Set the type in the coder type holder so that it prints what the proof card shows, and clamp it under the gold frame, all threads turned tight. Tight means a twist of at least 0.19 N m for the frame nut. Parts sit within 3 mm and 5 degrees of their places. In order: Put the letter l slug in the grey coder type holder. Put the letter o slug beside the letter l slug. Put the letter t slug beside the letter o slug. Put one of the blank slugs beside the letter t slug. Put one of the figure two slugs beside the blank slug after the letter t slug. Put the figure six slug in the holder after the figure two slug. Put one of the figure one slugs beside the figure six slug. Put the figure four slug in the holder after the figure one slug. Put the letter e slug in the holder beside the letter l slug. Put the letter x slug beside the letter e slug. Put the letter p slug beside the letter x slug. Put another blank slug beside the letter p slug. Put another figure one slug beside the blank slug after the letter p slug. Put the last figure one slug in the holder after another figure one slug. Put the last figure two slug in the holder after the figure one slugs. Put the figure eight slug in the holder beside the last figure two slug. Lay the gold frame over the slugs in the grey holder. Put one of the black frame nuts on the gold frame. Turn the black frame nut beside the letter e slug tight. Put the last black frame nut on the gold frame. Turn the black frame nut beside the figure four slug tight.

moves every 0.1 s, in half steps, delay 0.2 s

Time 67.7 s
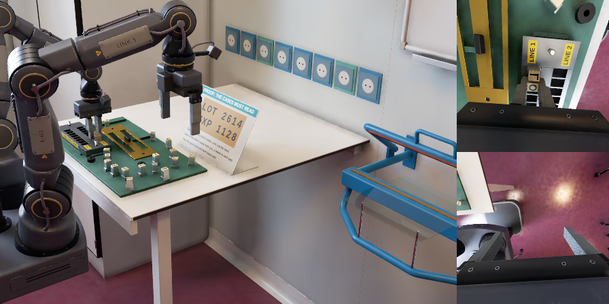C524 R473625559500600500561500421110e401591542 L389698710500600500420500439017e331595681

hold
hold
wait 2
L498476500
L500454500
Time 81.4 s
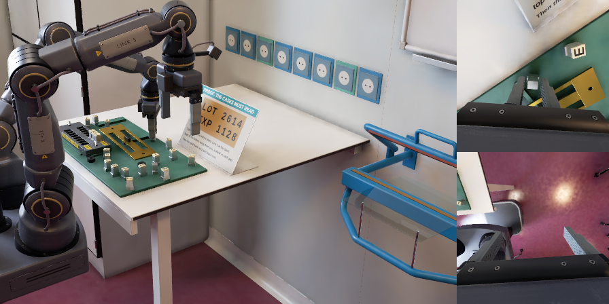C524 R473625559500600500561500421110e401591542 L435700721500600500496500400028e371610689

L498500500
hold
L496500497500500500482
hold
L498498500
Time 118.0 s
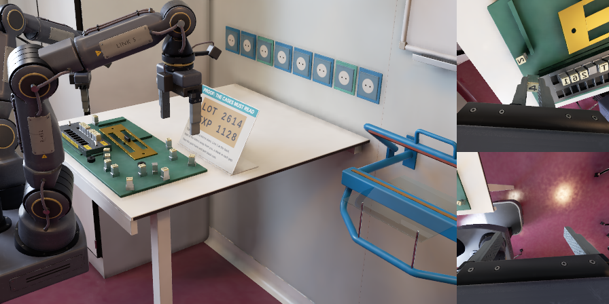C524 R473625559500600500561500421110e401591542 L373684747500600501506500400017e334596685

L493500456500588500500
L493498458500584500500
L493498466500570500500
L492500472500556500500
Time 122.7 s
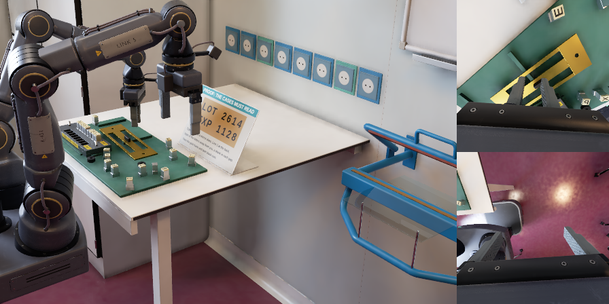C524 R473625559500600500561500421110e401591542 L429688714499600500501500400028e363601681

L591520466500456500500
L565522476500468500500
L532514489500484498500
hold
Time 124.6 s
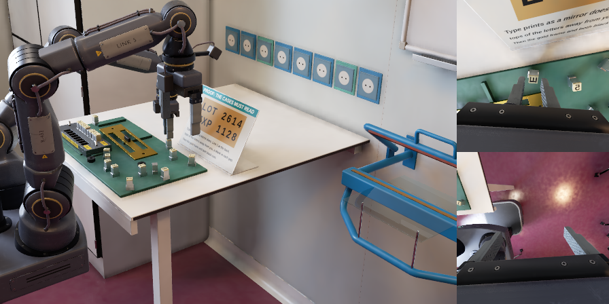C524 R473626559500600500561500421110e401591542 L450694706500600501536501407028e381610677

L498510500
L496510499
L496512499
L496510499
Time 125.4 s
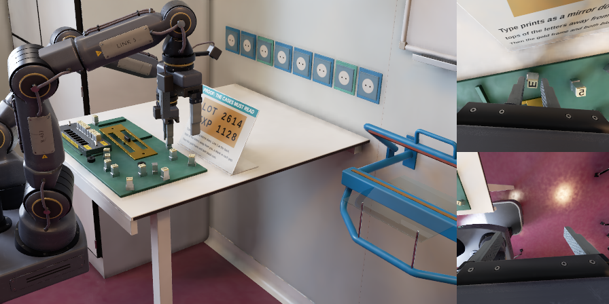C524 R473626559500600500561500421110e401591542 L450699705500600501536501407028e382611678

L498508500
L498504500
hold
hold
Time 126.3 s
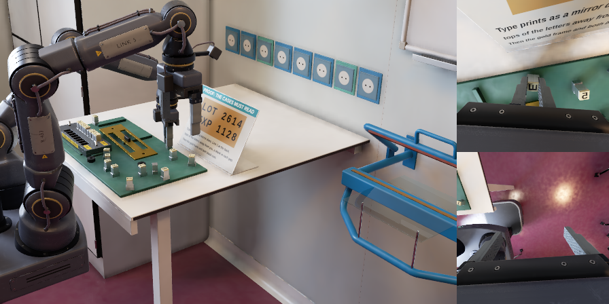C524 R473626559500600500561500421110e401591542 L450701705500600500535500407017e383612678

hold
L498476500
L498450500
L490420498500494500500
L478410498500484500500
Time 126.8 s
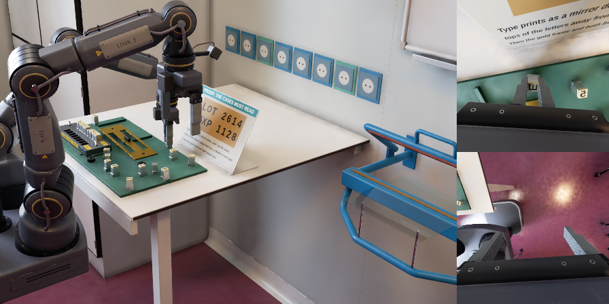C524 R473626559500600500561500421110e401591542 L450698705500600500536500407017e383611678

L456436497500466500500
L432478495500450500500
L406498491500428500500
L384498489500410500500e420448467
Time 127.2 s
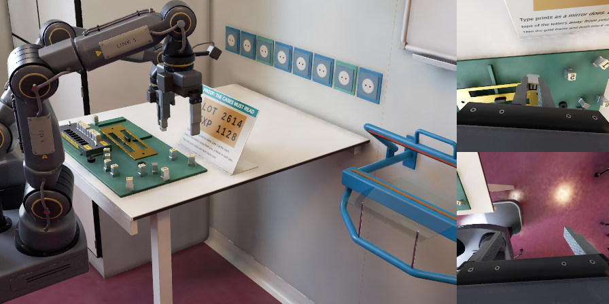C524 R473626559500600500561500421110e401591542 L442684705500600500555500417017e373603675

L376498488500404502500
L376498488500404502500
L378498488500404502500
L376498488500404500500
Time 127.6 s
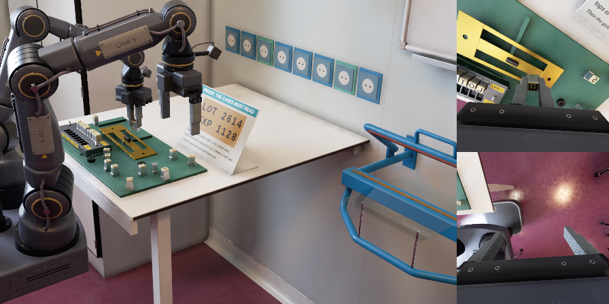C524 R473625559500600500561500421110e401591542 L421684703500600500592500461017e359595670

L380498489500408500500
L392500489500416500500
L414500492500432502500
L434498493500448502500
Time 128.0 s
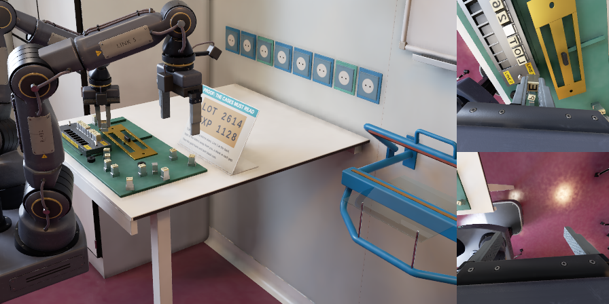C524 R473625559500600500561500421110e401591542 L394684700501600500594499533017e332590667

L454498497500466502500
L470500497500478500500
L484504499500488500500
L492512499500494500500
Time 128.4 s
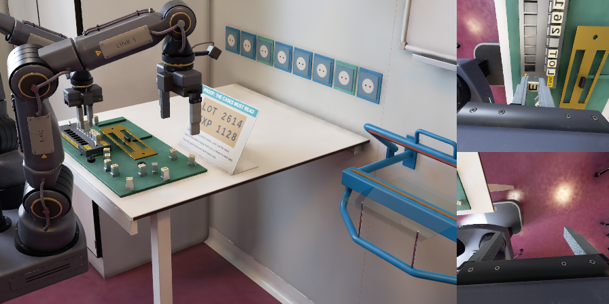C524 R473625559500600500561500421110e401591542 L384684699500600500582500558017e320591669

L496530499
L498544500
L498542500
L498528500
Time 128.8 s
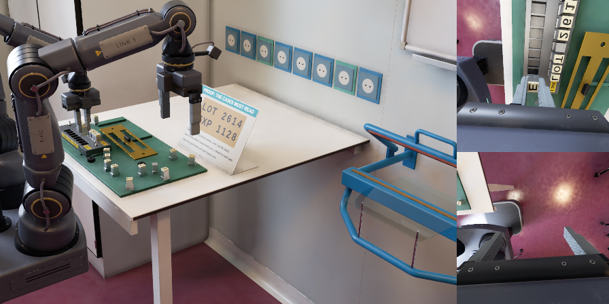C524 R473625559500600500561500421110e401591542 L383690699500600500580500560017e323590668

L498514500
hold
hold
hold
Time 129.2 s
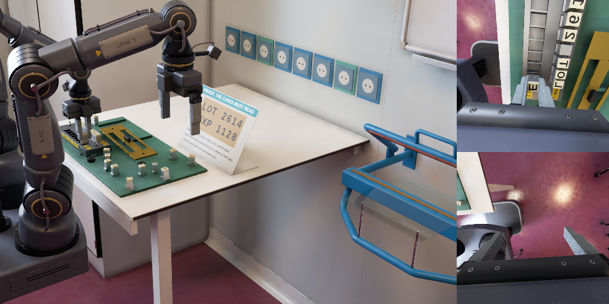C524 R473625559500600500561500421110e401591542 L383694699500600500580500560017e327590668

hold
hold
L500498498
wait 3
L498500500
L498502500
L498504500
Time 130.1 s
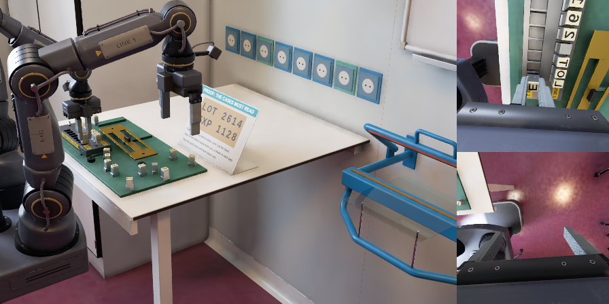C524 R473625559500600500561500421110e401591542 L383694699500600500580500560017e327590668

L498508500
L496510499500498500500
L498510500
L498510500
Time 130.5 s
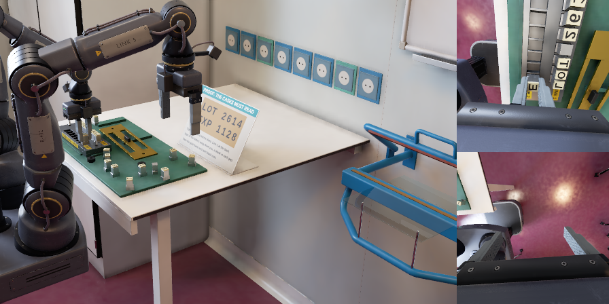C524 R473625559500600500561500421110e401591542 L383695699500600500580500560017e328590668

L498512500
hold
hold
hold
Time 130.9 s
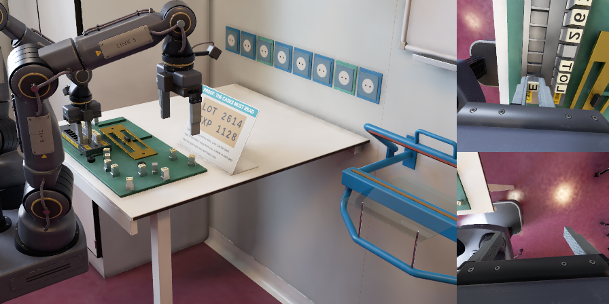C524 R473625559500600500561500421110e401591542 L383698699500600500579500561017e331590668

hold
hold
hold
hold
hold
L498500500500500500511
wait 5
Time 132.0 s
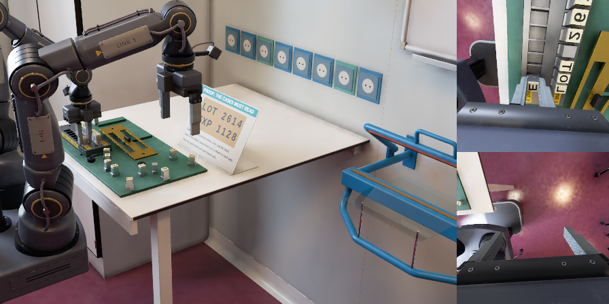C524 R473625559500600500561500421110e401591542 L383698699500600500579500561028e331590668

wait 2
L498476500
L500452498500504500500
L506440491500518500500
L513444482500536500500
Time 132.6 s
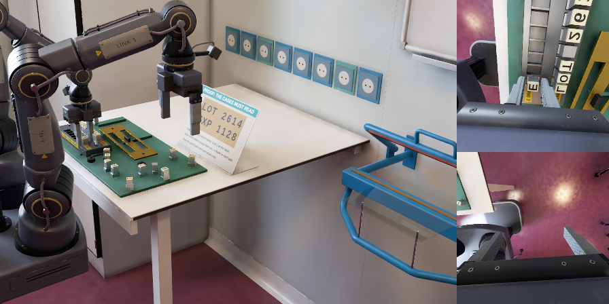C524 R473626559500600500561500421110e401591542 L383696699500600500580500561028e329590668

L523464471500560500500
L530486462500580500500
L535498457500594500500
L540500454500600500500
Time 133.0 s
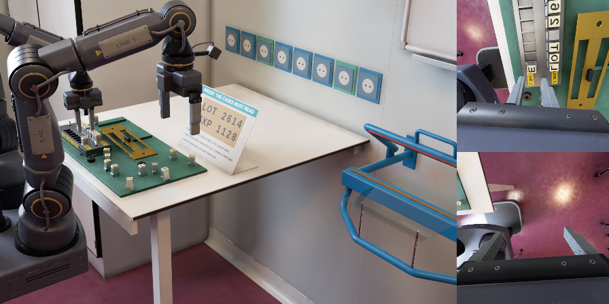C524 R473625559500600500561500421110e401591542 L387686695500600500595500532028e323590668

L540500454500602500500
L540500454500602500500
L540498454500602500500
L538502453500600500500
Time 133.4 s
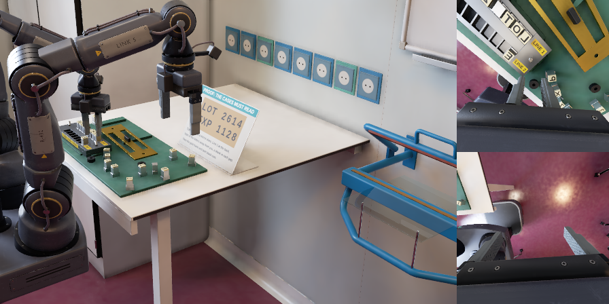C524 R473625559500600500561500421110e401591542 L394686686500600500595500470028e328590667

L536516455498598500500
L533532459498588500500
L525534470500566500500e542500489
L515526480500544498500
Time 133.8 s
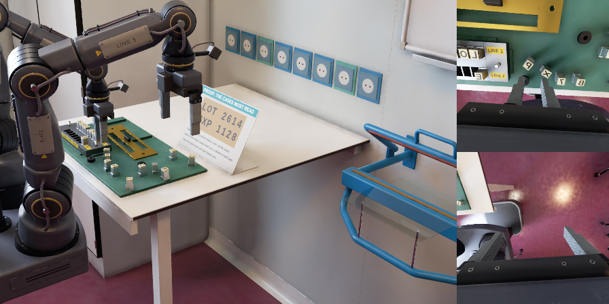C524 R473625559500600500561500421110e401591542 L403688676499600500544500410028e338589666

L506512489500522498500
L499504496498508500500
hold
hold
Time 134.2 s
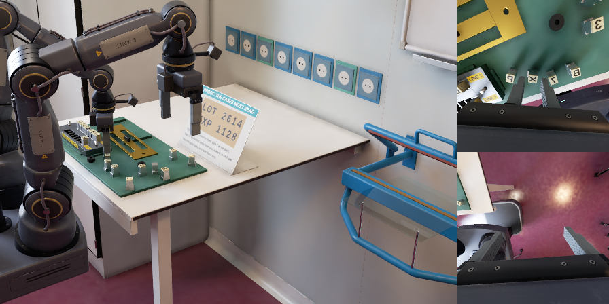C524 R473626559500600500561500421110e401591542 L407693672500600500518500402028e342590665

hold
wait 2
L496498501
hold
hold
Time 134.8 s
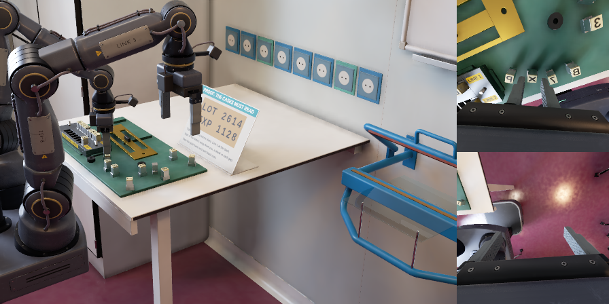C524 R473626559500600500561500421110e401591542 L407693672500600500517500402028e342590665

hold
L498522500
L498542500
L498542500
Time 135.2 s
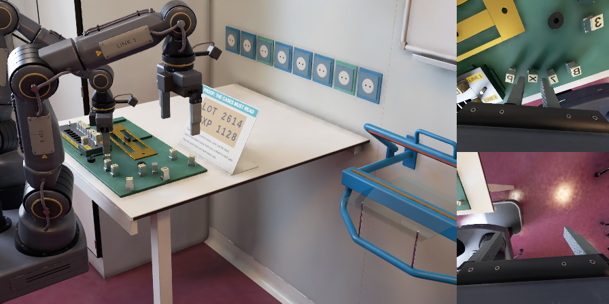C524 R473625559500600500561500421110e401591542 L406694672500600500517500402028e343590665

L498528500502500498500
L498514500
hold
hold
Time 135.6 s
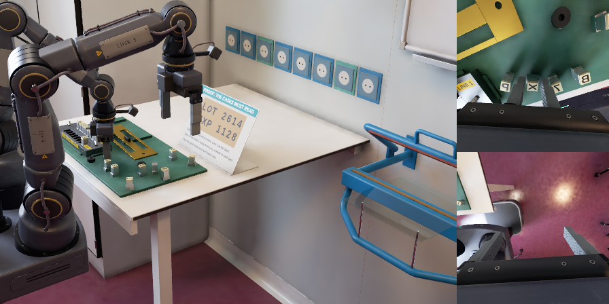C524 R473626559500600500561500421110e401591542 L406701672500600501517501402028e348590664

L496498499500500500482
hold
hold
hold
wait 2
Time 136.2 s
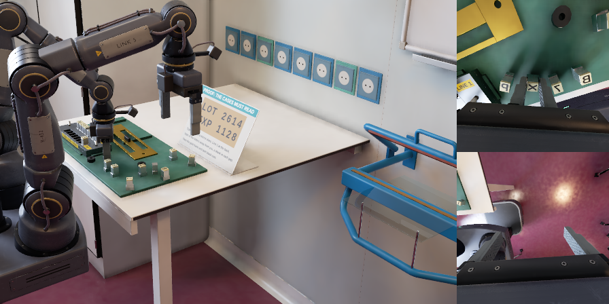C524 R473626559500600500561500421110e401591542 L406701672500600501517501402018e348590664

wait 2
L498476500
L498450502
L495422503500494500500
L491414507500484500500
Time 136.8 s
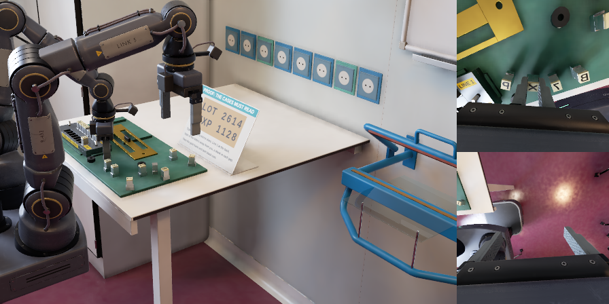C524 R473626559500600500561500421110e401591542 L406698672500600501517501402017e347590664

L483440516500468500500
L475478526500450500500
L467498539500430500500
L458500546500414500500
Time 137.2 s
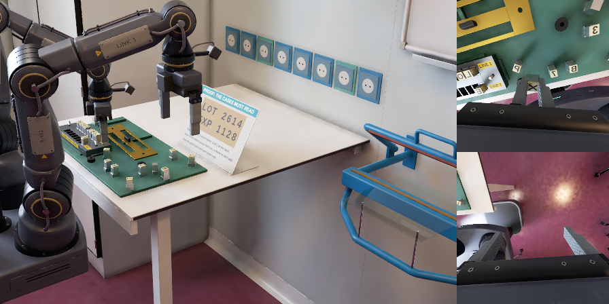C524 R473626559500600500561500421110e401591542 L403684675500600501538500408017e334589666

L454500549500406500500
L456500550500406500500
L456500550500406500500
L456498548500406500500
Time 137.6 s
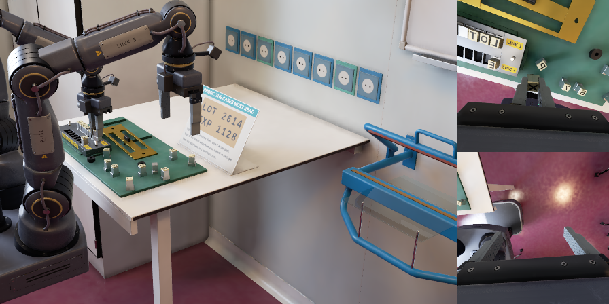C524 R473625559500600500561500421110e401591542 L396684684500600500582500443017e329590667

L456498548500408500500
L456500550500406500500
L458500548500410500500
L463498543502418500500
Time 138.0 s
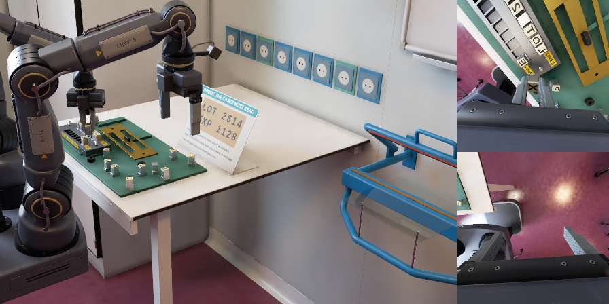C524 R473625559500600500561500421110e401591542 L386684695500600500599500515017e321591669

L471498532502438500500
L478500521500458500500
L488506510500478500500
L495514503
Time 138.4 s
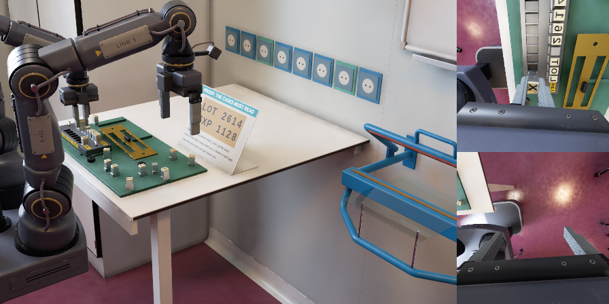C524 R473625559500600500561500421110e401591542 L380684702500600500582500558017e317592670

L498530500
L498544498
L498542498e540492492
L500528500e532494493
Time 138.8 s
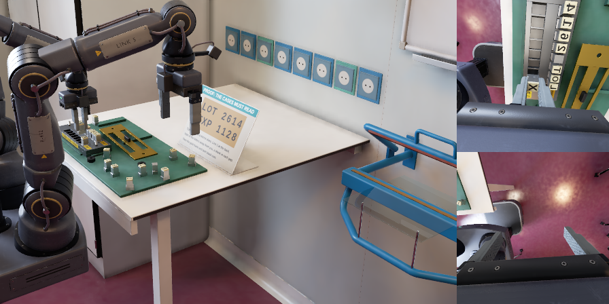C524 R473625559500600500561500421110e401591542 L380689703500600500580500561017e319591670

L500512500
hold
L498500500
hold
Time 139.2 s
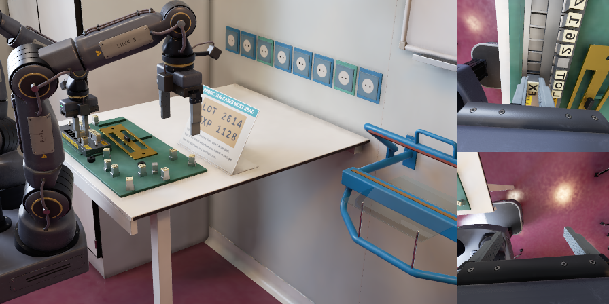C524 R473625559500600500561500421110e401591542 L380694703500600500580500560017e326590669

hold
L498500498
L500502498
L500506498
L498508500
L496510499
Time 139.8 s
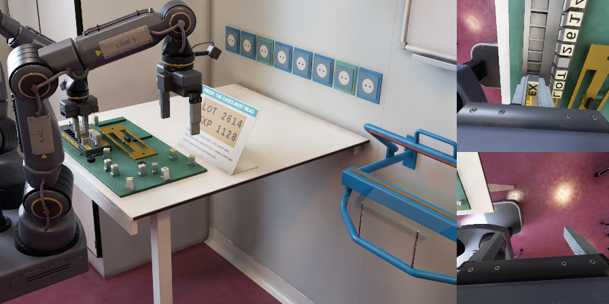C524 R473625559500600500561500421110e401591542 L380695703500600500580500560017e326590669

L498512500
L498512500
L498508500
hold
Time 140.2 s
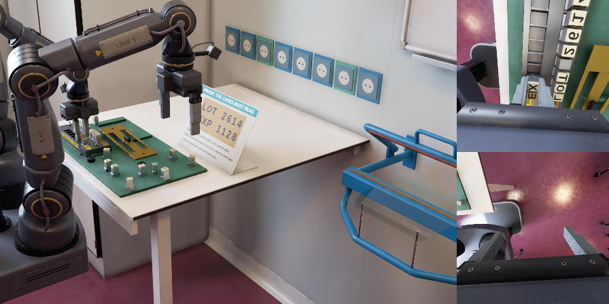C524 R473625559500600500561500421110e401591542 L380698703500600500580500560017e329590669

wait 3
L500502500
hold
hold
L498500500
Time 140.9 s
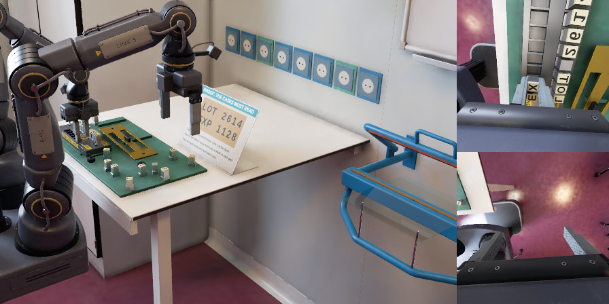C524 R473625559500600500561500421110e401591542 L380698703500600500580500560017e330590669

hold
hold
hold
L498500500500500500511
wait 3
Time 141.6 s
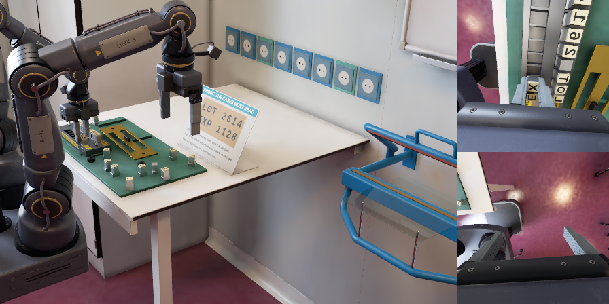C524 R473625559500600500561500421110e401591542 L380698703500600500580500560017e329590669

hold
hold
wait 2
L500476500
L500456498
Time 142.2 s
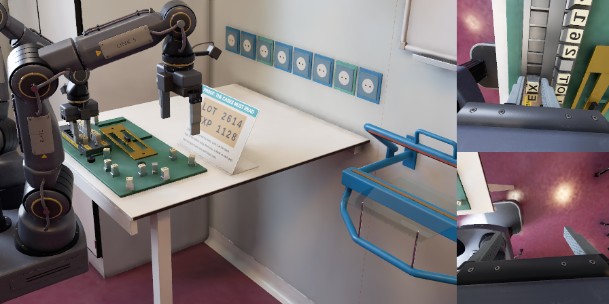C524 R473625559500600500561500421110e401591542 L380698703500600500580500560028e329590669

L505448493500506500500
L515458484500512500500
L533476469500526500500
L554492454500542500500
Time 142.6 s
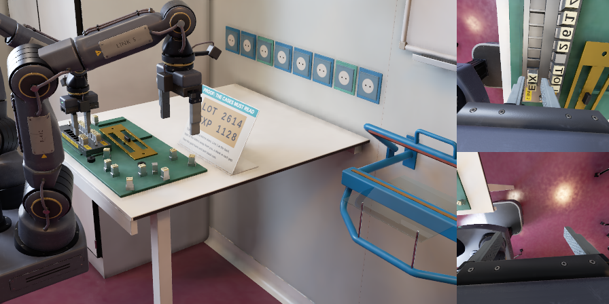C524 R473625559500600500561500421110e401591542 L381690702500600500581500558028e323591669

L575508435500560500500
L589516423500568500500
L578522432500560500500
L554522452498544500500
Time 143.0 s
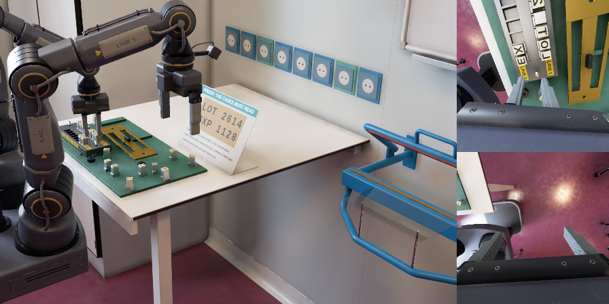C524 R473625559500600500561500421110e401591542 L396690689499600501598500522028e334589666

L526514476498524498500
hold
hold
hold
